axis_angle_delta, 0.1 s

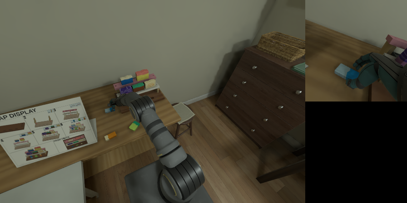R 678 159 5, 3 47 -88, 100 -6 0, 39, tips 13 14 104, 20 65 105, 6 66 105. Base. Camera 12 127 735, 61 -28 -74, -41 -91 0

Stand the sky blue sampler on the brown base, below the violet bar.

position: 0.0 0.2 -1.1; rotation: -0.01 -0.80 -0.60 0.1; gripper: 2.9; thumb: 0.0 0.6 -0.1; index: 0.0 -0.2 0.0; middle: 0.0 -0.2 0.0
base: 0.0 0.0 0.0
